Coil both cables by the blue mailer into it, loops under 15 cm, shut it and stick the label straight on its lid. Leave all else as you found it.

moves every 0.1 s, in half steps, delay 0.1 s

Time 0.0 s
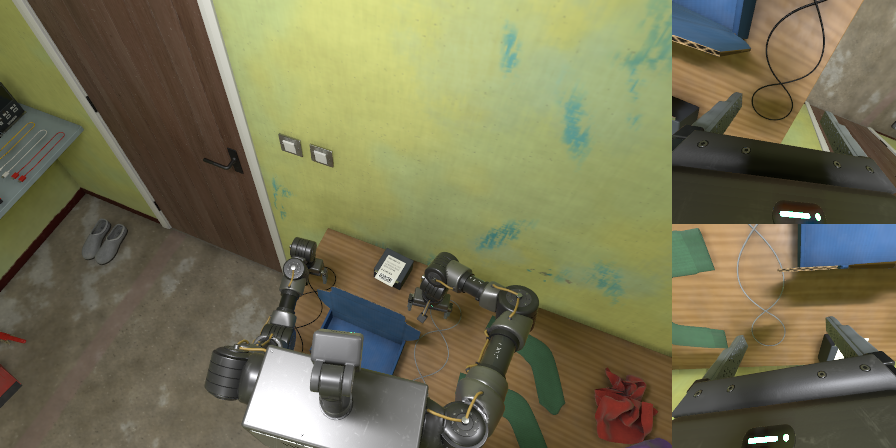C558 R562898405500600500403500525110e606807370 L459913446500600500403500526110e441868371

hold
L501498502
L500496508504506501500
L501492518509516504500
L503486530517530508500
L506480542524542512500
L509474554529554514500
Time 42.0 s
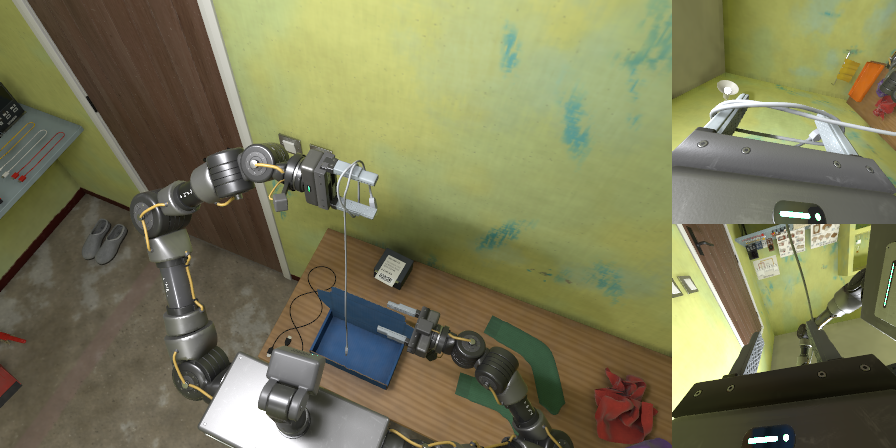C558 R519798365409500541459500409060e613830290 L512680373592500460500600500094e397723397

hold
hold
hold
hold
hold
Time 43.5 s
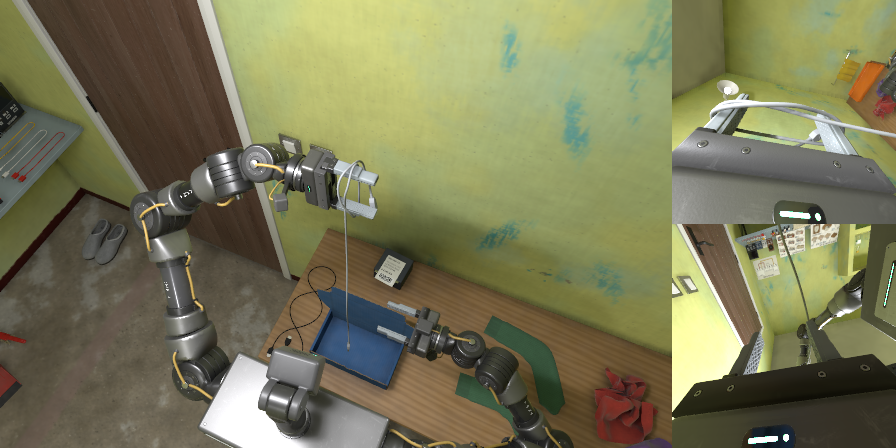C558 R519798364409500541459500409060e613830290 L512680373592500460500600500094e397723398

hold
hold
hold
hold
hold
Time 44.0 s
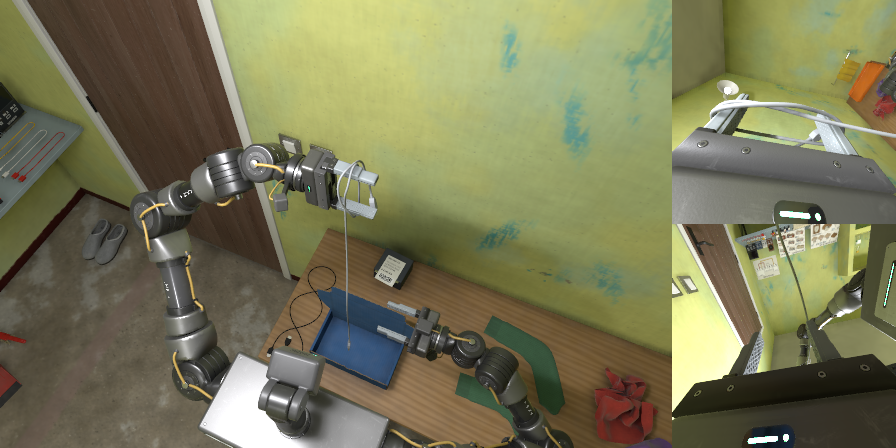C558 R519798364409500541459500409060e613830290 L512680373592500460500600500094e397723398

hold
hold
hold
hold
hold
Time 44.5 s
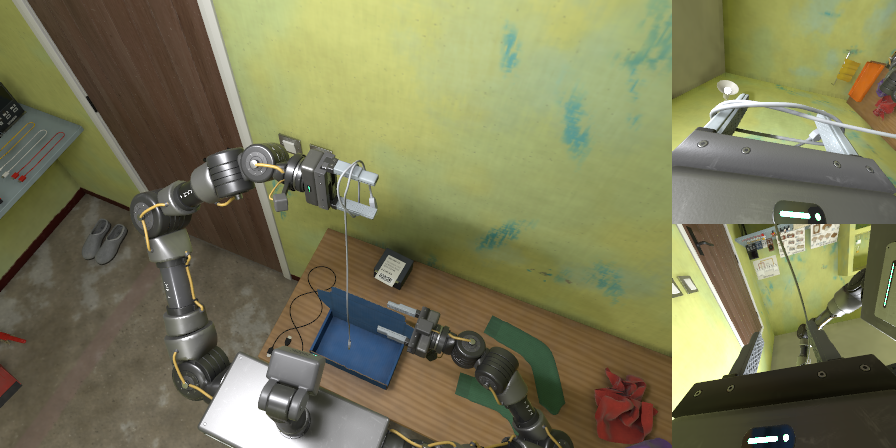C558 R519798364409500541459500409060e613830290 L512680373592500460500600500094e397723398

hold
hold
hold
hold
hold
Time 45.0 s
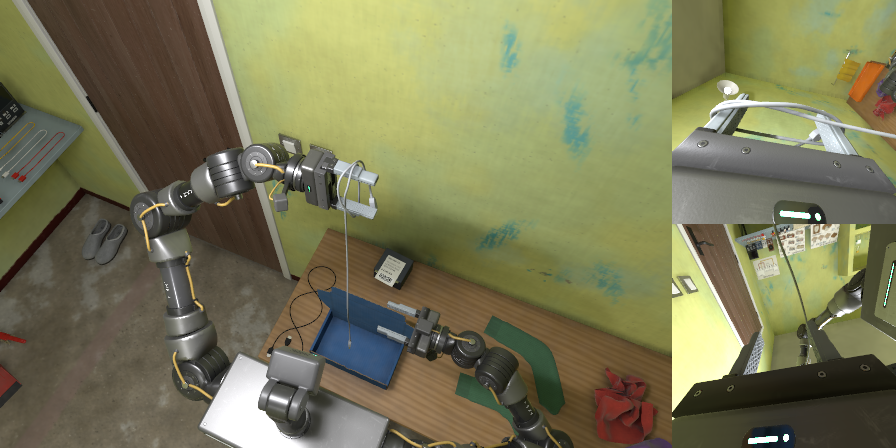C558 R519798364409500541459500409060e613830290 L512680373592500460500600500094e397723398

R484502501500500500503
R465502500500500500513
R433504499
R410506499500500500519
R397506503
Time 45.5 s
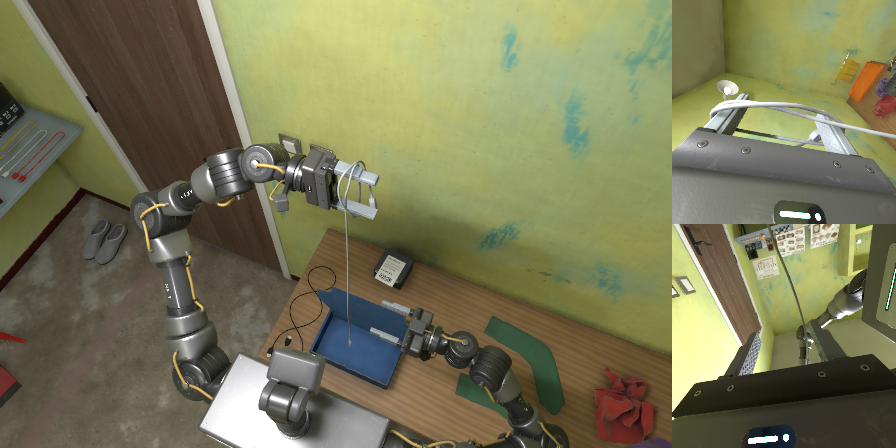C558 R513799364409500541459500409073e611832295 L512680373592500460500600500094e397723398

R400504508
R415502514
R433502519500502500460
R455502517500502500460
R472500510500500500460
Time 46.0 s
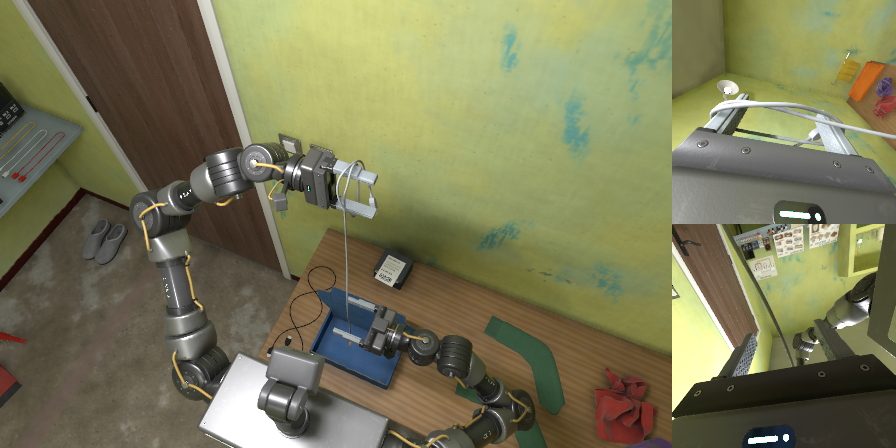C558 R491800367409500541459500409078e597839316 L512680374592500460500600500094e397723398

R487500504500500500460
R496500501500500500460
R500500500500500500465
hold
hold
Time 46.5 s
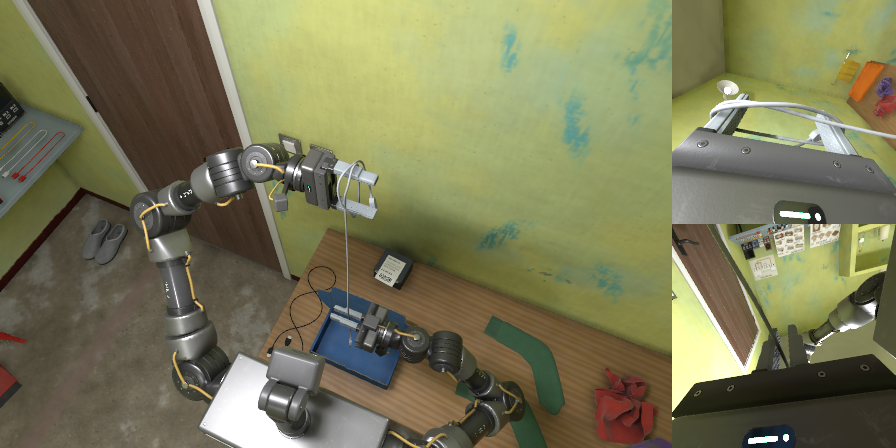C558 R487800369409500541459500409006e594840320 L512680373592500460500600500094e397723398

R502500499
R511500503
R524500505
R545500510
R560500512
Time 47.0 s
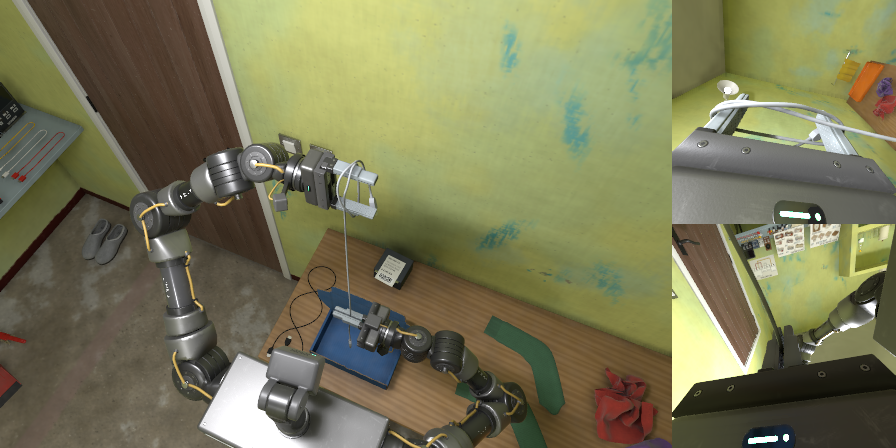C558 R489800369409500541459500409003e595839319 L512680373592500460500600500094e397723398

R558500512
R543500511
R521500507
hold
R498500501
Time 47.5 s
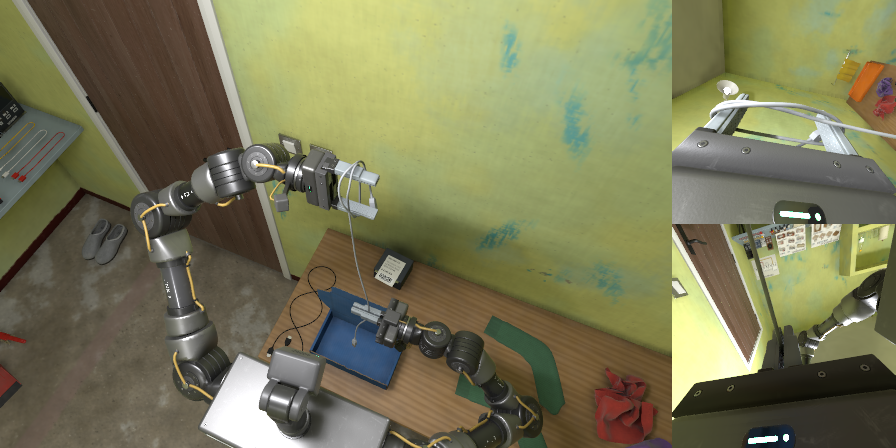C558 R500800371409500541459500409003e602837311 L513680373592500460500600500094e397723398

hold
hold
R502502499
R502506499
R500510500
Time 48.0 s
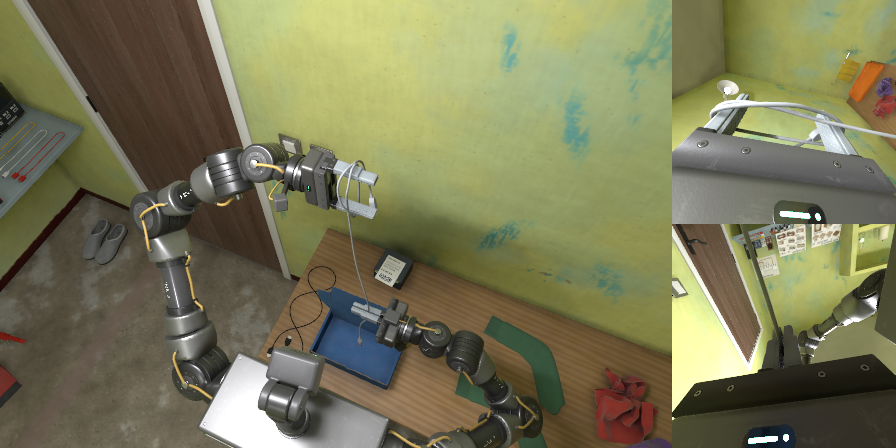C558 R500800372409500541459500409003e602837311 L512680373592500460500600500094e397723398

R500512500
R498514501
R500500500
hold
hold
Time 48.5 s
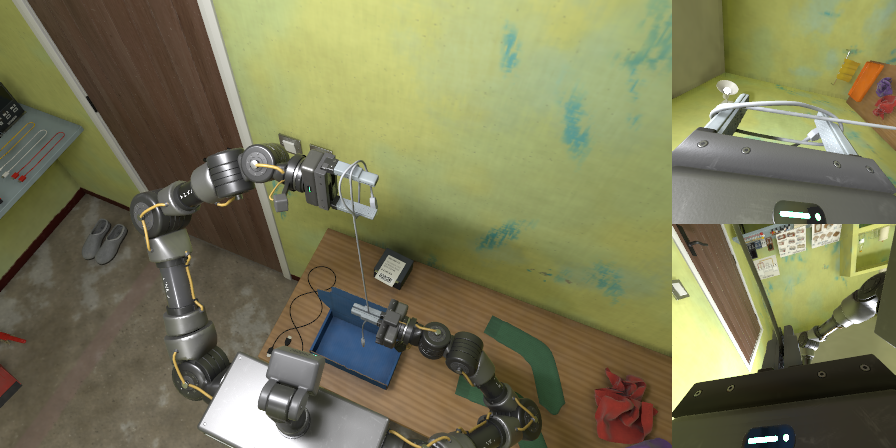C558 R500802372409500541459500409003e601838309 L512681373592500460500600500093e397723398

hold
hold
hold
hold
hold
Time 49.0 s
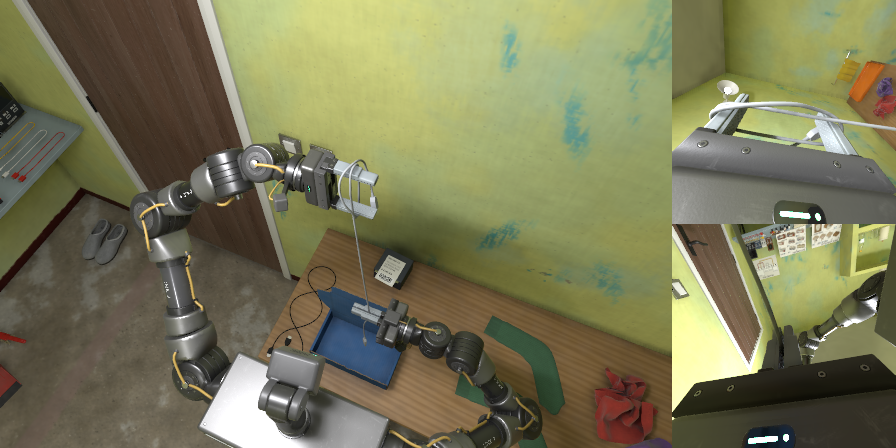C558 R500802372409500541459500409003e602838310 L512680373592500460500600500093e397723398

hold
hold
R508504521507500496500 L498508494
R520508548516500491500 L494518487
R541510592533500484500 L489534478
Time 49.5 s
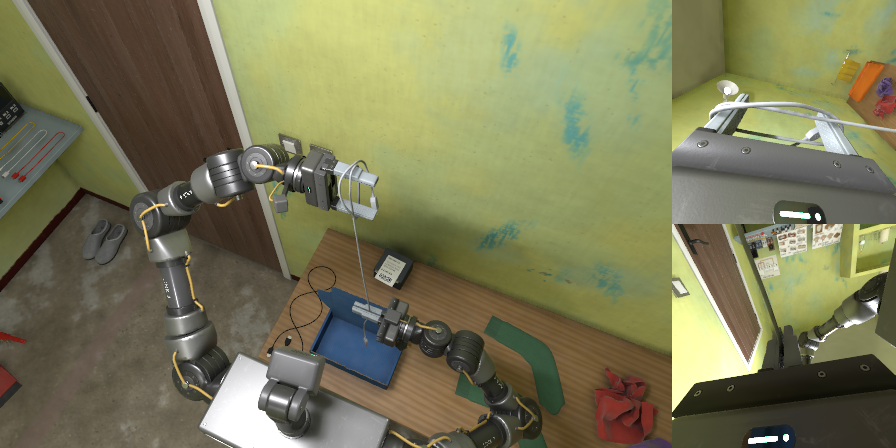C558 R501802374409500541459503409003e602838310 L512681372591500460500600500093e397723398

R556508629544500481500 L486546475
R568496655555500476500 L484556467
R573482664559500473500 L481562464
R572454662563502471500 L480564458
R568430657566506468500 L478568454
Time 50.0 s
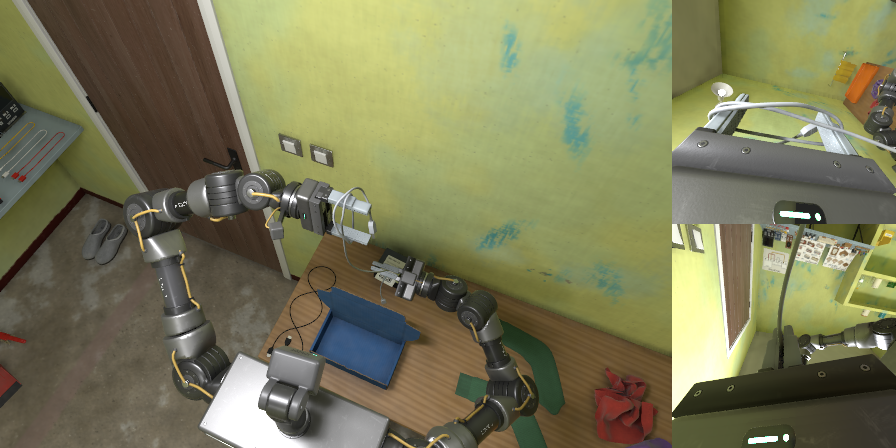C558 R515801406408500540465545418003e600830322 L509693365592500460500600500094e391727400

R563400644568512468500 L480568452
R556378629567520466500 L478568452
R546352608567526466500 L480570452
R535334586569532465500 L480572452e475514501
R521318557569532465500 L481572456
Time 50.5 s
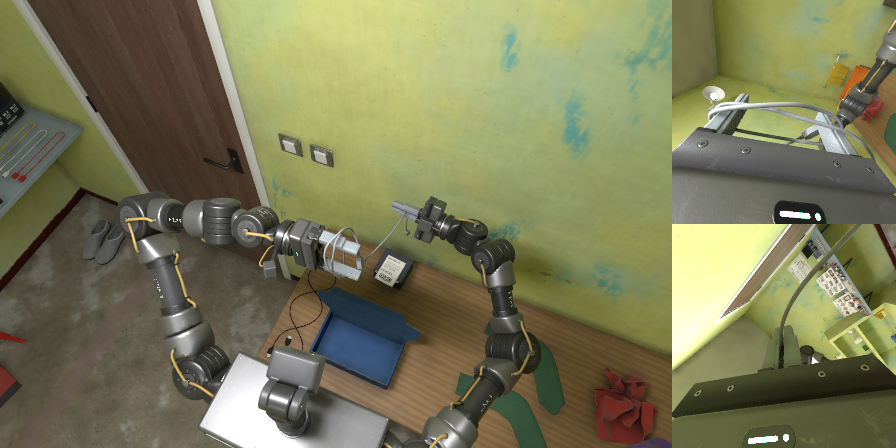C558 R529775438414500551476588460003e596801341 L504710355592500460500600500094e384733402

R512308534569530465500 L483572461
R503304516567530464500 L492574479
R498306509567530464500 L501574502
R493308498569530463500 L513578532
R489310484570528461500 L521582550e511558536
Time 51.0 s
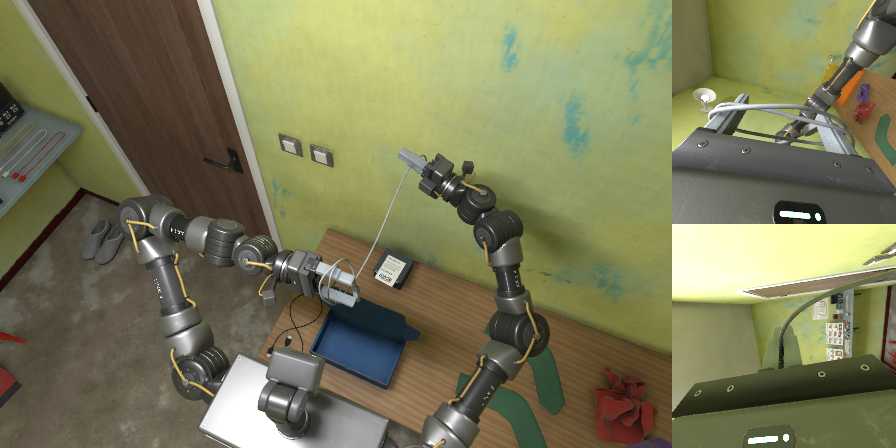C558 R531730444427490568502598518003e593775345 L502727349592500460500600500093e382738404

R476322455571520457500 L526586561e512564536
R461338424569510451500 L526586561e512570536
R445364389564500442500 L527586559e514572533
R436394365558492433500 L527586557
R427434348548488422500e503386418 L526582555
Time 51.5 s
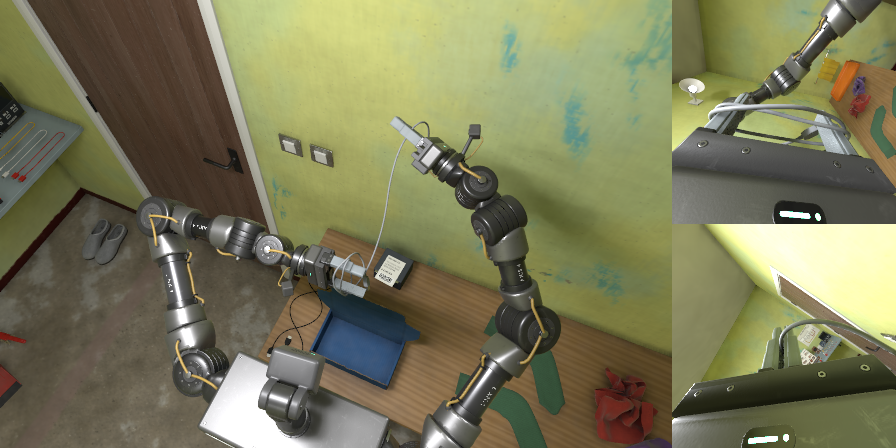C558 R522691429427480566540565564003e590750340 L508748364591500460500600500093e385754413

R423468343540486414500 L526580555
R423500343533492407500 L527574557
R428524352531498406500 L525566557
R437542375531506406500 L527550563
R447550397531510406500 L528536569e517524508
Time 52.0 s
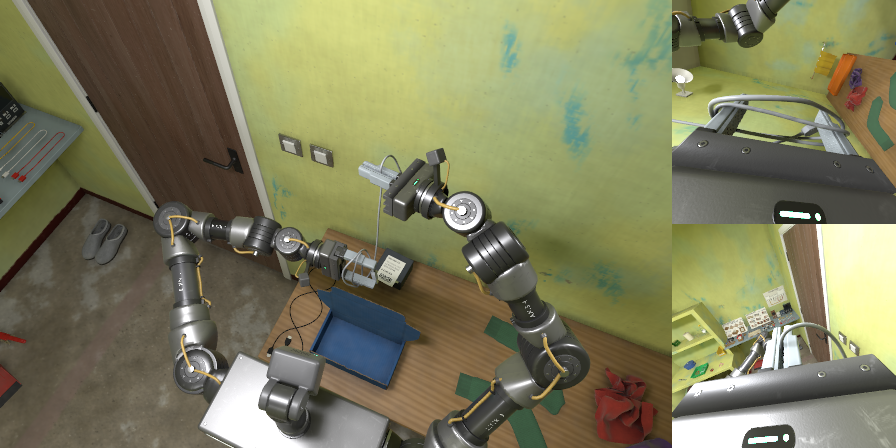C558 R505688393422518560561502579003e589724317 L514765378591500459500600500093e388769418

R460562420528514404500 L532524576
R471572436524514403500 L534520582
R481586449520512403500 L537518583
R485596456513508402500e408444456 L537518585e533504507
R492604465508504404500e408456483 L536520581e535496505
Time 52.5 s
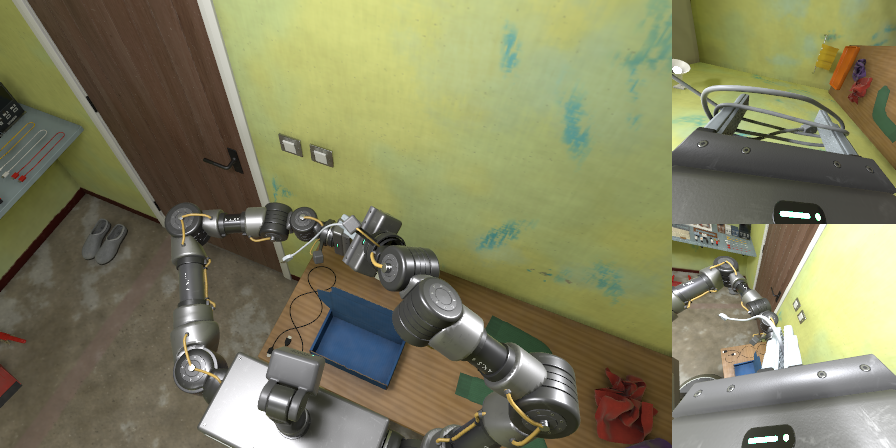C558 R497706376458553574544441567003e574703295 L522769395591499459502600501093e393774420

R495604470501502410500 L534522580e533498505
R500584479498502430500 L527522565e528500504
R497556482497502453500 L518518547
R496524485499500473500 L511514530
R496502485499500490500 L507512519
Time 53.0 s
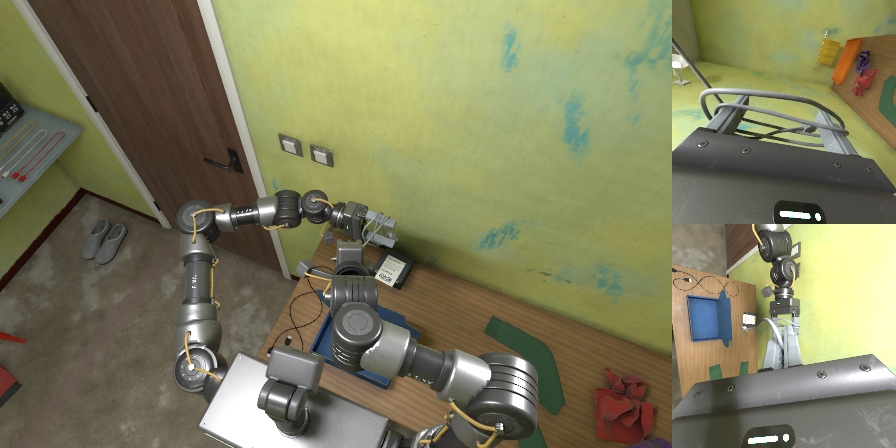C558 R497728373495566575505425566003e556695293 L527771408591499458503600503093e400773421

hold
hold
hold
hold
hold
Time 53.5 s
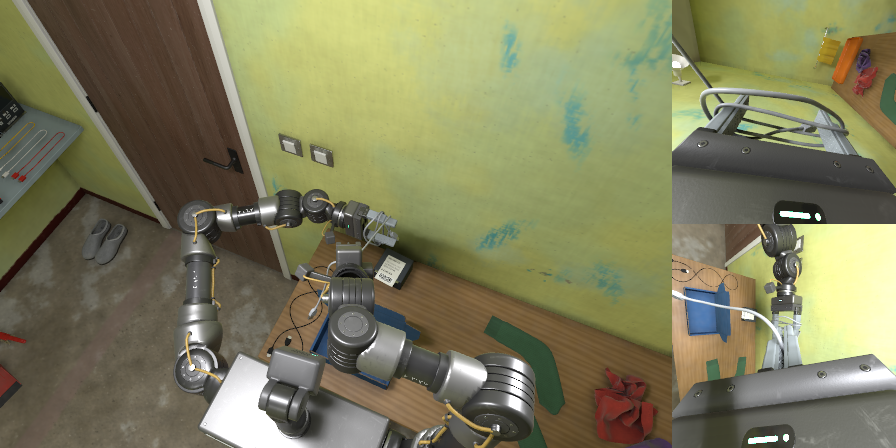C558 R498729372496567574502426567003e554695292 L528771408591499458503600504093e401774421

hold
hold
hold
hold
hold
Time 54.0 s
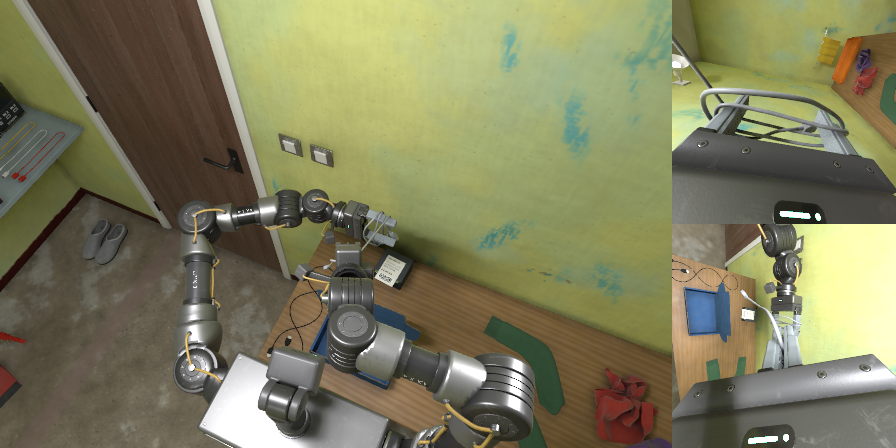C558 R498729372496567574502426567003e554695292 L528771408591499458503600504093e401774421

hold
hold
hold
hold
hold
